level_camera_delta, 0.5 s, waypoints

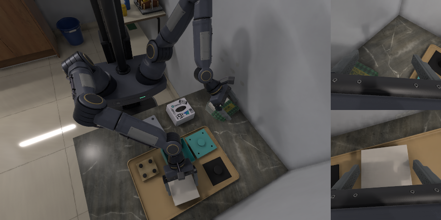R 109 758 70, 25 77 -59, -95 8 -30, 110. L 347 650 401, 72 58 -39, -48 0 -88, 110. Base. Camera 818, 4 86 51, 100 -5 0

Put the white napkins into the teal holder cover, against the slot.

R507507501500499500500 L500500500 B500500500
